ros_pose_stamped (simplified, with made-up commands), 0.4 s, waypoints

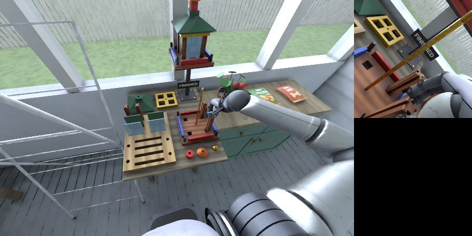R 471 -294 966, 0 0 -100, 100 -7 0, 15, tips 13 25 104, 20 52 105, 6 53 105, -8 36 47. Base. Head -15 51. Camera 124 -23 1440, 61 -17 -78, -27 -96 0
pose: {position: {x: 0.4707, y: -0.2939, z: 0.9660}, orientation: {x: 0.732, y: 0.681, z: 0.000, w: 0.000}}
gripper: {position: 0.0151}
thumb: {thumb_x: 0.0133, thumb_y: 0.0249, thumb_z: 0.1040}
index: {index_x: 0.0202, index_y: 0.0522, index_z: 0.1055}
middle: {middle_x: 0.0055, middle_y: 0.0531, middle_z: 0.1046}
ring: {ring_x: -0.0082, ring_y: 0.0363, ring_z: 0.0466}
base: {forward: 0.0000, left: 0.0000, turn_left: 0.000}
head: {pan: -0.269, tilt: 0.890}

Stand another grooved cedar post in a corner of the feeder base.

pose: {position: {x: 0.4718, y: -0.2938, z: 0.9606}, orientation: {x: 0.733, y: 0.680, z: 0.001, w: -0.001}}
gripper: {position: 0.0004}
thumb: {thumb_x: 0.0168, thumb_y: 0.0480, thumb_z: 0.0950}
index: {index_x: 0.0177, index_y: 0.0381, index_z: 0.1004}
middle: {middle_x: 0.0051, middle_y: 0.0434, middle_z: 0.0999}
ring: {ring_x: -0.0082, ring_y: 0.0366, ring_z: 0.0467}
base: {forward: -0.0001, left: 0.0001, turn_left: 0.000}
